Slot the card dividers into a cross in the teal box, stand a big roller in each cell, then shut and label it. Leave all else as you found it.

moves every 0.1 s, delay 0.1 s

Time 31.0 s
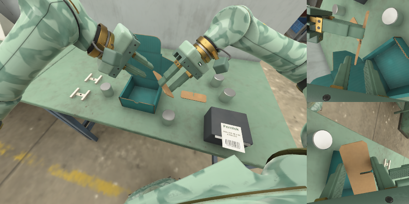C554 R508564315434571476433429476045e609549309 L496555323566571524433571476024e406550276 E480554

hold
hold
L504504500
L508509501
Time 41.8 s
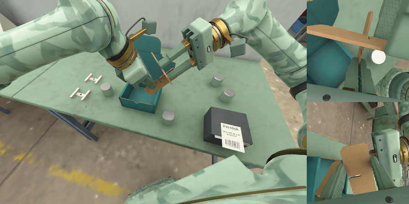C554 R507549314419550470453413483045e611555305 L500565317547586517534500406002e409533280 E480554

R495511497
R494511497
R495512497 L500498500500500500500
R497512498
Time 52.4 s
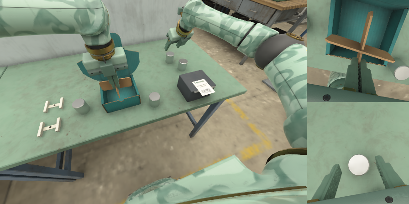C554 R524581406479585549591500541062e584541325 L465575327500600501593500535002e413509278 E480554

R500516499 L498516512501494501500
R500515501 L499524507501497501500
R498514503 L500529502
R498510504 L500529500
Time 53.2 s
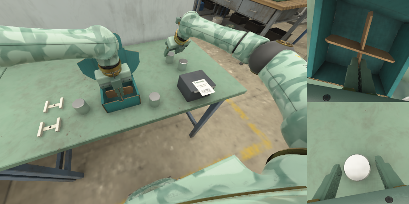C554 R524588407479585549591500541047e582545325 L465594329499600501592501539002e415520281 E480554

R500499500500500500490 L500506500
R500499500500500500490 L501502499500500500512
R500499500500500500490
hold
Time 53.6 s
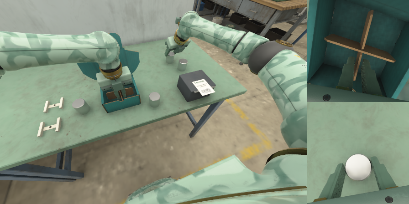C554 R524588407479585548591500541047e582545325 L465595329499600501592501539014e415521282 E480554

hold
hold
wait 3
R500490499 L500490500
R499481498 L499481500
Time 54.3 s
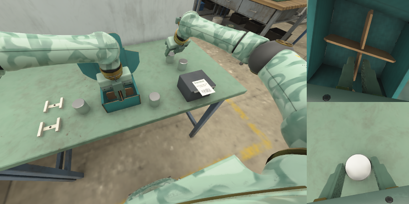C554 R524588407479585548591500541047e582545325 L465594329499600501592501539014e415520281 E480554

R493472489501498501500 L495475497
R488470477501496501500 L488474493501500500540
R481475464500493501500 L472478489503501501540
R476481455500490500500e514491496 L457482484505501502540
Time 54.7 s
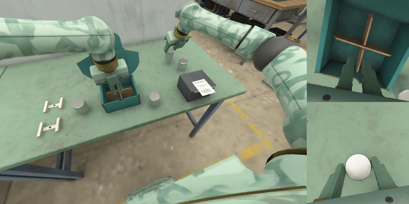C554 R520579400477585548590500544047e586541324 L461584328498600503592500539043e408513277 E480554

R473485449500489500500e512492496 L448484481506501502518
R473486448500490501500e508494497 L446486480506502502500
R474485448500490501500e505494498 L453489482508503503500
R473486447500489501500e501493500 L461494485511503505500
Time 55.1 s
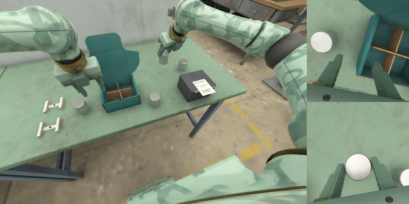C554 R509574379470585543582500557047e590538323 L439578320496599512593499536054e390510261 E480554

R473486448500489501500e498492501 L469500489518505507500
R473486447500489500500e494492503 L476503491524507508500
R473486447500489500500e491492504 L483503492522507507500
R472487447500489501500e487491505 L487501494517505506500
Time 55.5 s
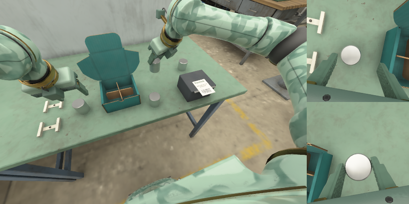C554 R497569354463585537570500571047e588535324 L427578315489589544596499527072e378515247 E480554

R469489450500489501500e480492507 L493500497510503504500
R465492452500488501500e473493509
R460498459500487501500 L500500500500500500500
R460503469500487500500
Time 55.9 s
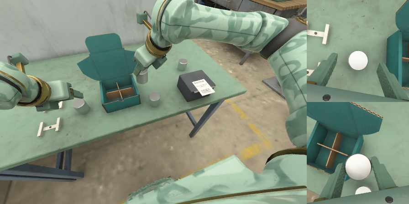C554 R482567334457585530557500582047e576532328 L425579315487585552597500524072e376517244 E480554

R466504479500490500500
R477503488500494501500 L500498499
R489501494500497501500
hold
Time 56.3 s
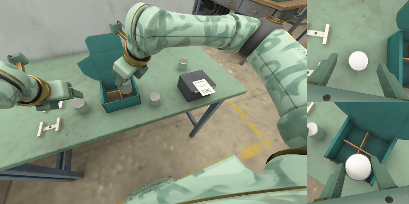C554 R472569329454585525548500588047e566534330 L425578315487585551597500524072e376517244 E480554

hold
L500500499
R500497501 L500501499500500500492
R499498509 L501508500
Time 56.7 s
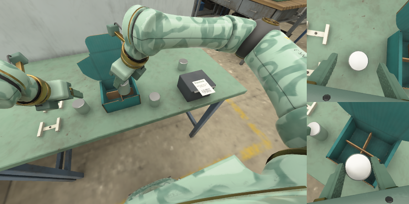C554 R471569329454585525548500588047e566534330 L425579315487585551597500524064e376517244 E480554

R498499518 L502515502
R497501529 L502520504
R496503536 L501520505
R496511529 L500517505
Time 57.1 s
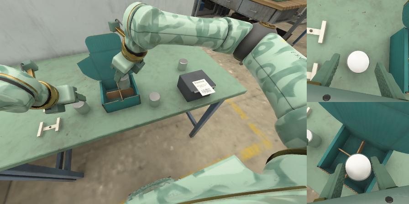C554 R469572342454585524548501588047e566537329 L425588317487585551597500524064e376522247 E480554

R497518518501499501500 L499512505500500500497
R498523506 L499506502
R498523500 L500501500501500500460
R498521496 L500499499501500500460
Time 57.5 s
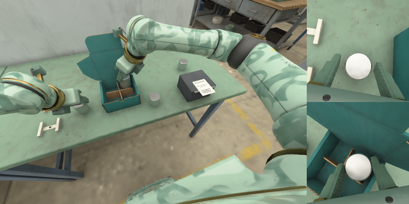C554 R468581346453585524547500588047e565544329 L425590318487585551597500524046e377524248 E480554

R499517496 L500499499500500500490
R500513497 L500499499500500500490
R501509498 L500499499500500500490
R501504498
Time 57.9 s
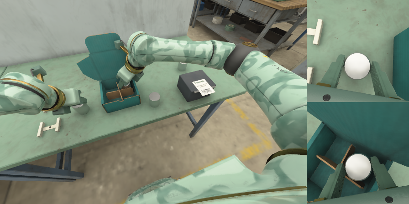C554 R467588345453585524547501588047e565549328 L425590318487585551597500524047e377524248 E480554

R501502499500500499510
R501502499499500499505
hold
hold
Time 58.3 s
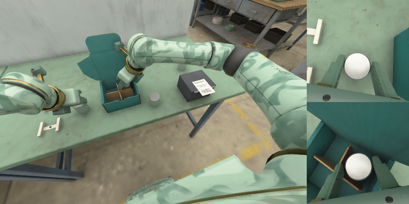C554 R467588345453585524547501588052e565549328 L425590318487585551597500524047e377524248 E480554

hold
hold
hold
hold
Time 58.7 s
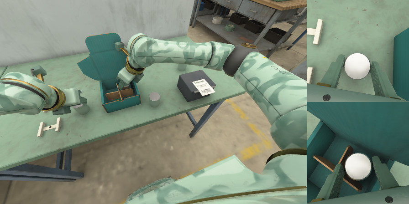C554 R467589345453585524547500588052e565549328 L425590318487585551597500524047e377524248 E480554

R501492498 L500491499
R501483497500501500520 L501482499
R504473492500503500500 L503471500501501500500
R509473487498506499500 L507464500501503500500
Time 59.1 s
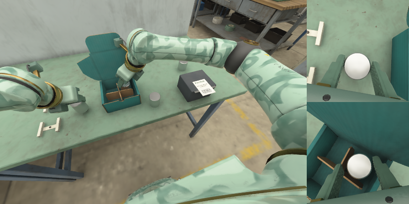C554 R469581343454585525549501587072e565545329 L425583318488585551597500523047e377521247 E480554

R516482490494514497500 L512458501501506500500
R524492495490523496500 L517456502501509500500
R534499503487529495500 L521463503501512500500
R542501511486532494500 L526473504501514500500
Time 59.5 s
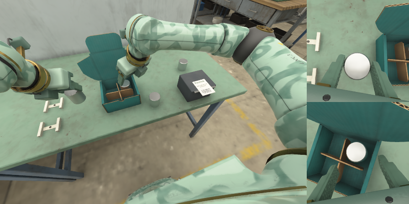C554 R478578342466591526573508568072e568536329 L432568319495585552599500511047e378513246 E480554

R549502521487532493500 L534488506500518500500
R554502529487530494500 L541501506500522500500
R555502534488527495500 L544508506501524500500
R554501536490524495500 L544509505501524500500
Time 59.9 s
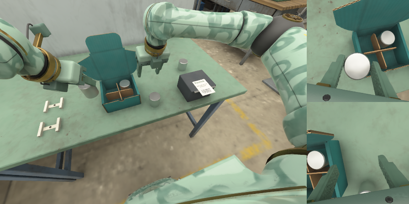C554 R500579354484597518596510527072e579531327 L448568322511585552598500480047e382515254 E480554

R552500538491522495500 L535506503501519500500
R551501539492520495500 L524503502501513500500
R549501539493518496500 L512500500500507500500
R549500539493517497500
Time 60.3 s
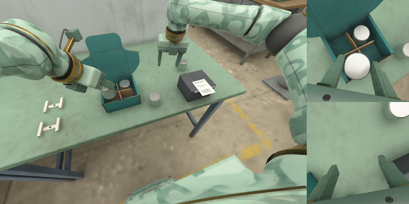C554 R522579371494599508600506495072e584530325 L459571324521585548592500460047e386518260 E480554

R545500536494515497500 L500497499
R540500532495514496500 L500497499501500500500
R529500524497510497500
R519500516498506498500
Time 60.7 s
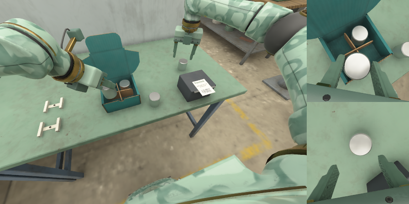C554 R539580385499600500597501475072e582529326 L459570324522585548591500459047e386518260 E480554

R509500507
R503499502
R500499499501500500500
hold
